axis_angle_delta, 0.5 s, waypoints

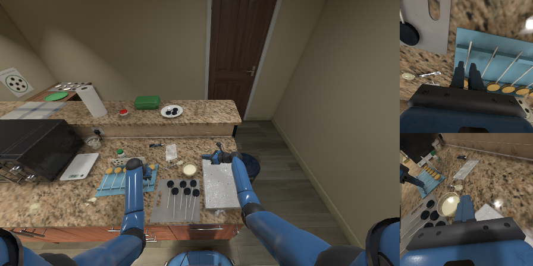R 657 -41 1030, 38 80 -46, 82 -52 -22, 0. L 540 324 975, 21 1 -98, -7 100 0, 15. Base. Camera 113 -2 1775, 72 -1 -69, -2 -100 0

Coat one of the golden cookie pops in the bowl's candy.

right position: 0.0 0.0 0.0
left position: 0.8 0.1 -3.6; rotation: 0.99 0.12 0.04 0.5
base: 0.0 0.0 0.0
